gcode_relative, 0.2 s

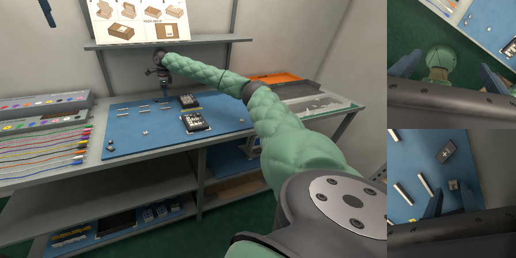R 907 -490 44, -1 0 -100, 86 -50 -1, 34. L 641 -26 436, 0 0 -100, 0 -100 0, 110. Base. Camera 131 -59 461, 61 -51 -60, -64 -77 0

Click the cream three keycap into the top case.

T1 G91 G1 X2.0 Y0.0 Z-0.1
T2 G91 G1 X-0.4 Y0.0 Z0.2
